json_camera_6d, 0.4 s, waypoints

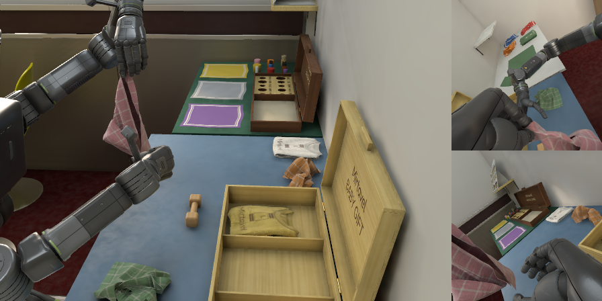R -206 13 1126, -54 -5 84, 81 -29 51, 31, tips 15 24 124, 21 70 125, 4 70 125, -13 70 121, -27 73 109. L -257 -203 1136, -1 91 41, -10 -41 91, 0, tips 13 -45 123, 21 -51 126, 2 -46 125, -13 -47 121, -28 -49 109. Base. Camera 1561, -1 -88 -47
{"right": {"position": [-0.206, 0.013, 1.126], "rotation": [-0.218, -0.956, -0.195, 0.812, -0.289, 0.507], "gripper": 0.031, "thumb": [0.015, 0.024, 0.124], "index": [0.021, 0.070, 0.125], "middle": [0.004, 0.070, 0.125], "ring": [-0.013, 0.070, 0.121], "little": [-0.027, 0.073, 0.109]}, "left": {"position": [-0.257, -0.203, 1.136], "rotation": [-0.995, 0.028, -0.097, -0.100, -0.406, 0.908], "gripper": 0.000, "thumb": [0.013, -0.045, 0.123], "index": [0.021, -0.051, 0.126], "middle": [0.002, -0.046, 0.125], "ring": [-0.013, -0.047, 0.121], "little": [-0.028, -0.049, 0.109]}, "base": [0.000, 0.000, 0.000]}

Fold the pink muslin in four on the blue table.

{"right": {"position": [-0.200, 0.019, 1.125], "rotation": [-0.183, -0.951, -0.247, 0.802, -0.290, 0.523], "gripper": 0.031, "thumb": [0.015, 0.023, 0.124], "index": [0.021, 0.070, 0.125], "middle": [0.004, 0.069, 0.126], "ring": [-0.013, 0.071, 0.121], "little": [-0.028, 0.072, 0.109]}, "left": {"position": [-0.258, -0.202, 1.131], "rotation": [-0.999, -0.042, 0.029, 0.044, -0.410, 0.911], "gripper": 0.000, "thumb": [0.020, -0.075, 0.107], "index": [0.019, -0.030, 0.116], "middle": [0.005, -0.038, 0.121], "ring": [-0.013, -0.047, 0.121], "little": [-0.028, -0.050, 0.109]}, "base": [0.000, 0.000, 0.000]}
